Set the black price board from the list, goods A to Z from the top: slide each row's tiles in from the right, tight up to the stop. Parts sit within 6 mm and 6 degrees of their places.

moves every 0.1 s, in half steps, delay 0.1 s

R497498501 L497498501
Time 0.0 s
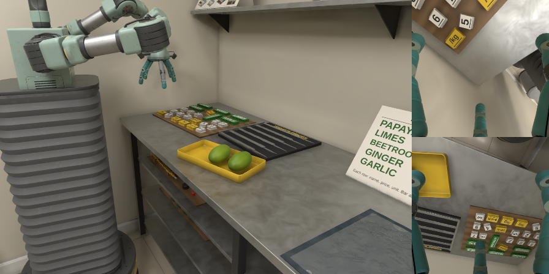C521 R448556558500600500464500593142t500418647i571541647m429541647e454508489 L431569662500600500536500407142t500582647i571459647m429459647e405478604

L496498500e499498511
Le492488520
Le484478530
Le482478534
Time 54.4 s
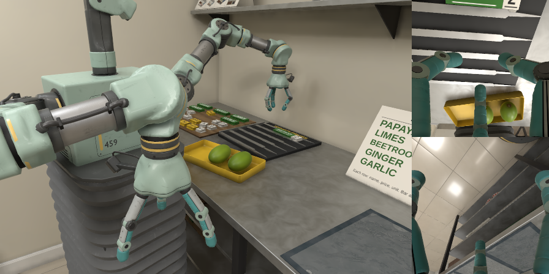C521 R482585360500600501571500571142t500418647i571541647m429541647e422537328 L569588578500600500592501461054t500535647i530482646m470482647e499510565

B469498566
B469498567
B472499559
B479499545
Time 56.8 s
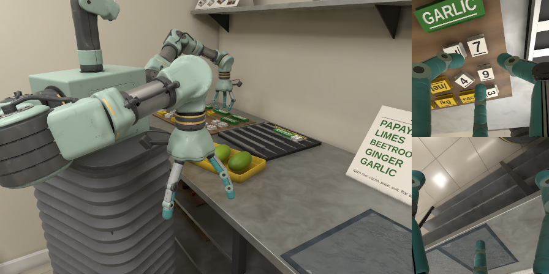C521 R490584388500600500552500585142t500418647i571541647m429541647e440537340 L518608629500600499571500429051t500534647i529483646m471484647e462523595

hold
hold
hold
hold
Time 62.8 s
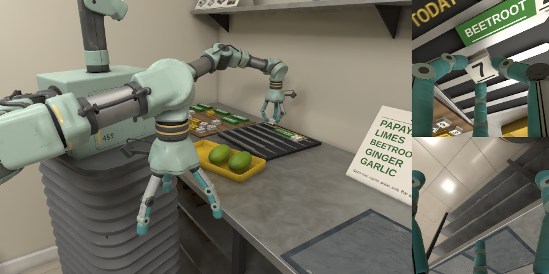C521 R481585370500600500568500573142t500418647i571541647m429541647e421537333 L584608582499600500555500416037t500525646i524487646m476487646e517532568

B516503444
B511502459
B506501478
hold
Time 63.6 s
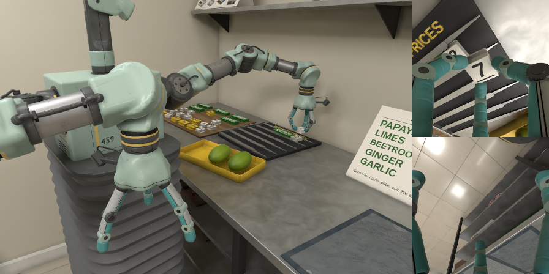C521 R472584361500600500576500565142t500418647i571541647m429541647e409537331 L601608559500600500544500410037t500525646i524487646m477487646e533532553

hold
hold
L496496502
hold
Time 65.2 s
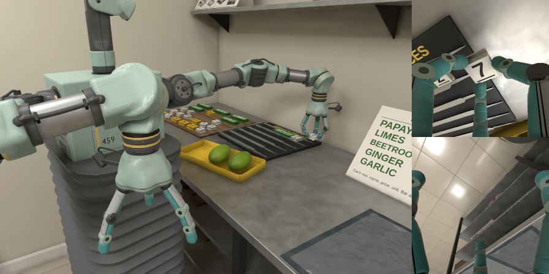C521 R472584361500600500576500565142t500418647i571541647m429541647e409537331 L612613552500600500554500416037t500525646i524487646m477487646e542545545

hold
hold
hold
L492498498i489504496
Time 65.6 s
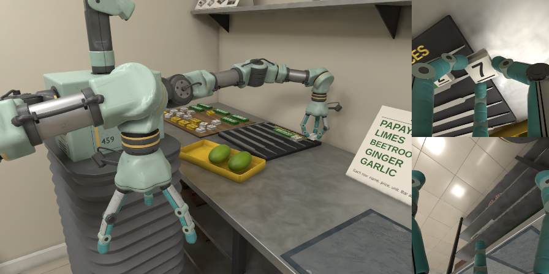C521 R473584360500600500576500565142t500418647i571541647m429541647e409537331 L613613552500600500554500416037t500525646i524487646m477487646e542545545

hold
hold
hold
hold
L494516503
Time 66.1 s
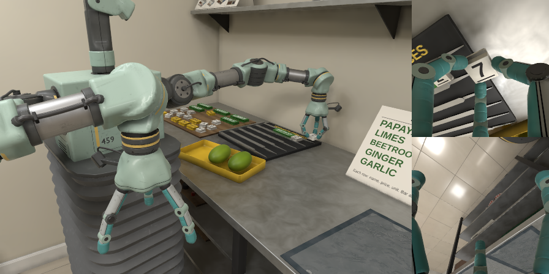C521 R472584360500600500576500565142t500418647i571541647m429541647e409537331 L612613551500600500554500416037t500525646i524486646m476487646e542545545

L492534507500498500500
L490546510
L490542510
L490530510
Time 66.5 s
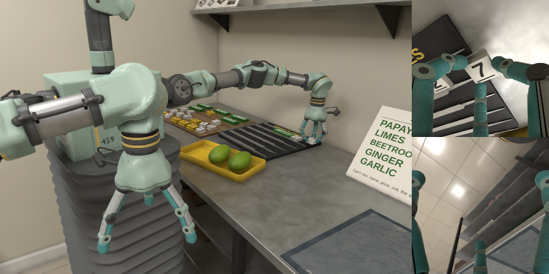C521 R473584360500600500576500565142t500418647i571541647m429541647e409537331 L612620553500600500555500416037t500525646i524486646m476487646e542547545

L487518511
L482506519
L477500528
L476498533
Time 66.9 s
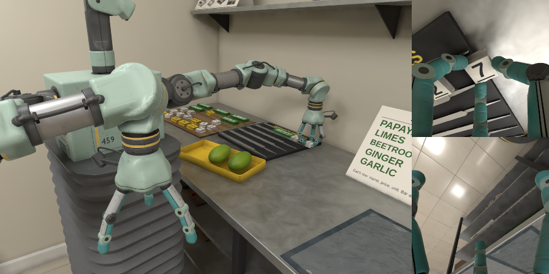C521 R473584360500600500576500565142t500418647i571541647m429541647e409537331 L610623556500600500555500416037t500525646i524486646m476487646e542546546

L478496529
L484498519m512504495
L488496509
hold
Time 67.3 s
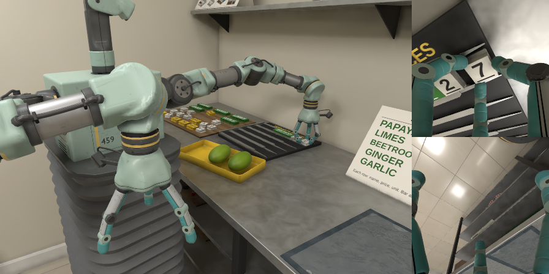C521 R472584360500600500576500565142t500418647i571541647m429541647e409537331 L607623560500600500555500416037t500525646i524486646m477487646e540544547

hold
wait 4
L497496501
hold
hold
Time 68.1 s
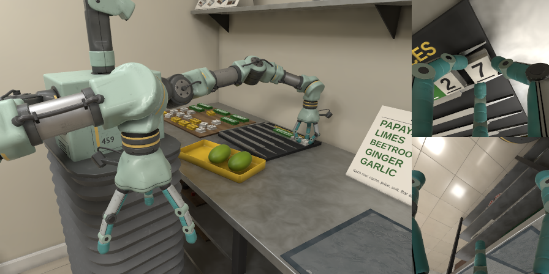C521 R472584360500600500576500565142t500418647i571541647m429541647e409537331 L607622560500600500555500416037t500525646i524486646m477486646e540543547

hold
Lt500495498i491503497m509503497
L496494500502502501500t500498499i497501499m503501499
L497490498510502506500t500501500i501500500m499500500
L498488496521502512500t500502500i502499500m498499500
L498490496526500515500t500504500i503499500m498499500
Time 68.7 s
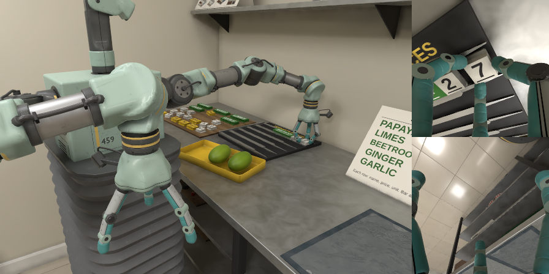C521 R472584360500600500576500565142t500418647i571541647m429541647e409537331 L607622560499600502554502416039t500526646i525486646m476486646e541544547

L496492500526500515500t500504500i503498500m497498500
L494492503524500514500t500507500i504497500m496497500
L484492519522498513500i503498500
L469492542519498511500
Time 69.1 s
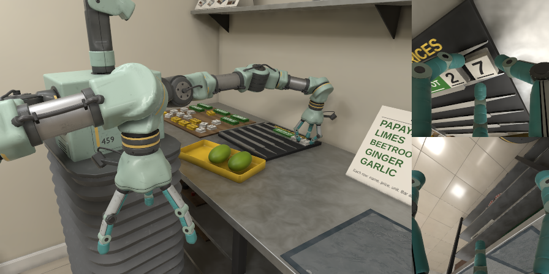C521 R473584360500600500576500565142t500418647i571541647m429541647e409537331 L607621560489598518552522418050t500532646i529483646m472483646e544554543

L457492563514500508500
L448492574m499500500e485440521
L452494562503500502500e483456520
L464494546e486474515
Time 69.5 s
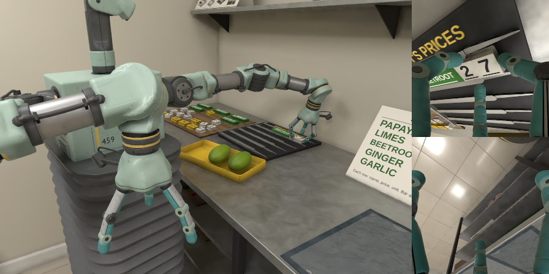C521 R472584360500600500576500565142t500418647i571541647m429541647e409537331 L601620571484595526551530420053t500534646i530483646m470482646e542545545

L480494523
L494488503
L500478493491504495500
L498462492478508487500
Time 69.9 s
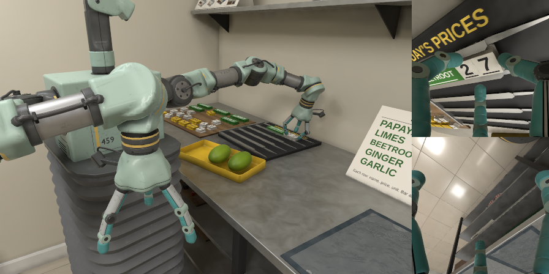C521 R473584360500600500576500565142t500418647i571541647m429541647e409537331 L598619575484595526552531420053t500534646i530483646m470483646e541543547

L492450498464526482500
L486442496457554482500
L483448493462572485500
L485460489473572491500
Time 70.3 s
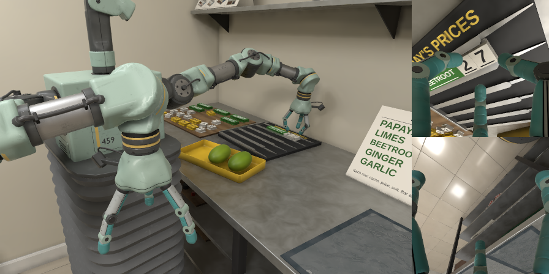C521 R472584360500600500576500565142t500418647i571541647m429541647e409537331 L598612573496600508536509407053t500534646i530483646m470483646e533533553

L489476491487554495500
hold
hold
hold
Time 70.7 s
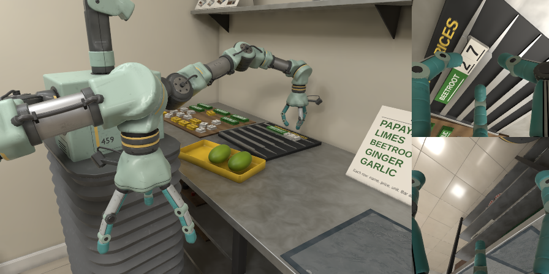C521 R473584360500600500576500565142t500418647i571541647m429541647e409537331 L597608572501600500507500400053t500534646i530483646m470483646e530531555

L496496500
hold
B497501504
B488503515
B474506531
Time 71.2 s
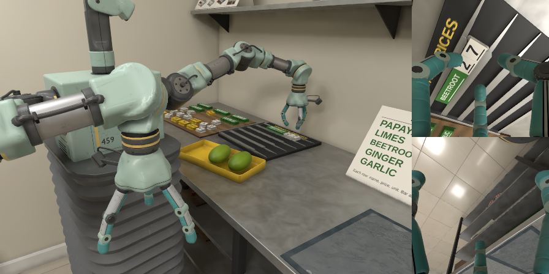C521 R473584361500600500576500565142t500418647i571541647m429541647e409537332 L597608572500600500507500400053t500534646i530483646m470483646e530530556

B460509547
B448512560
B440513570
B435514576
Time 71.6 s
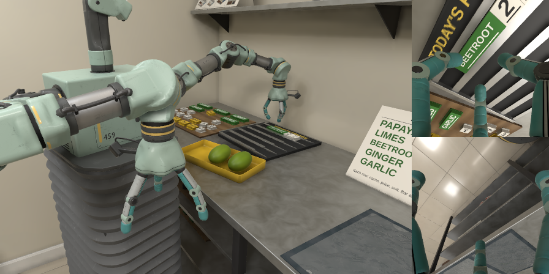C521 R478584384500600500566500575142t500418647i571541647m429541647e421537349 L571608610500600500521500402053t500534646i530483646m470483646e503530590

B435513577
B438513574
B445511566
B454510555
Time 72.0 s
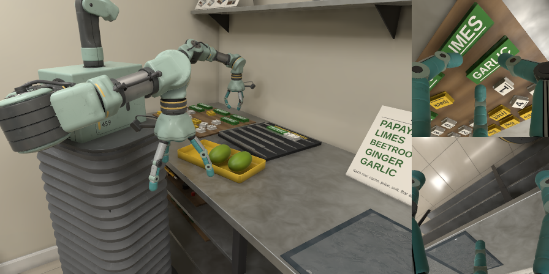C521 R479584419500600500550500587142t500418647i571541647m429541647e431537372 L524608660501600500541499409053t500534646i530483646m470483646e463530625

B466508540
B481505523
hold
hold
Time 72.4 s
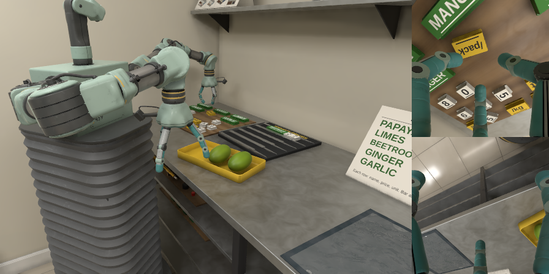C521 R477584436500600500541500591142t500418647i571541647m429541647e433537382 L498608681501600499549499413053t500534646i530483646m470483646e445530636

hold
hold
hold
hold
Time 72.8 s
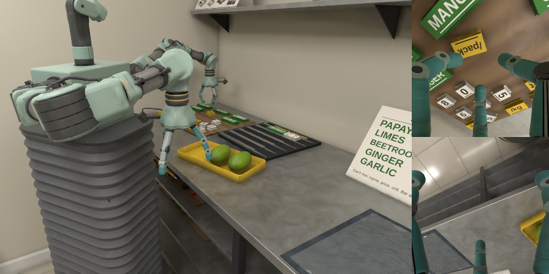C521 R479585435499600500541500591142t500418647i571541647m429541647e433537382 L500608679500600500549500413053t500534646i530483646m470483646e446531636

hold
hold
hold
hold
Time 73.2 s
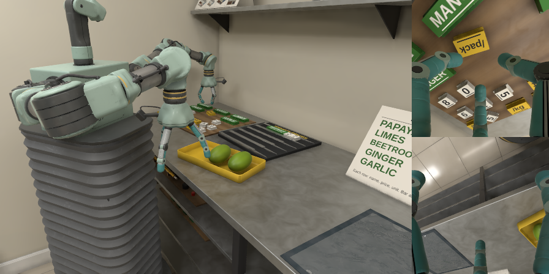C521 R478584435500600500541500591142t500418647i571541647m429541647e433537382 L499608679501600500549500413053t500534646i530483646m470483646e446530636

hold
hold
L505506507500512500500t500499500i498501500m502501500
L513514513500524500500t500496499i494504498m506504498
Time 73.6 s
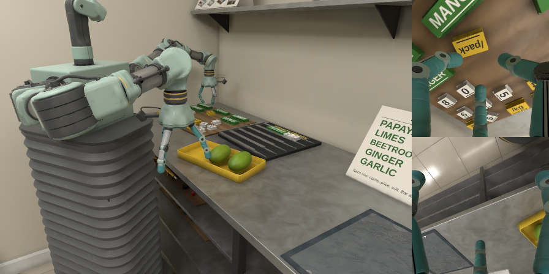C521 R478584435500600500541500591142t500418647i571541647m429541647e433537382 L499608679500600500549500413053t500534646i530483646m470483646e446531636

L516522513500532500500t500499500i499501500m502501500
L511522509500530500500t500501501i501499501m499499501
hold
L497504499
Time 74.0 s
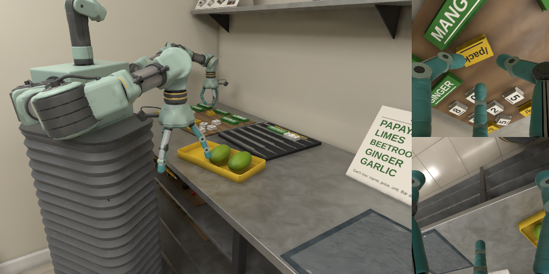C521 R478584435500600500541500591142t500418647i571541647m429541647e433537382 L502612682500600499533499406050t500533646i528484646m472484646e451537635

hold
hold
hold
L501518497500502500500
